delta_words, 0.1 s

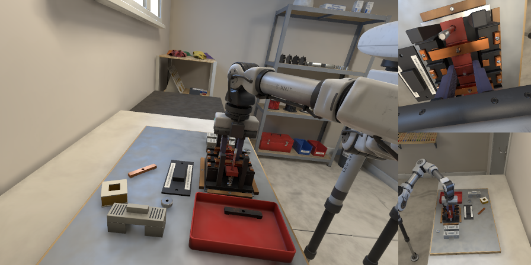R 116 275 516, 0 100 0, 100 0 -3, 30. Base. Camera 364, 4 38 93, 99 -10 0

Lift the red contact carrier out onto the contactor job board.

R up 45 tipaway 0 close 11
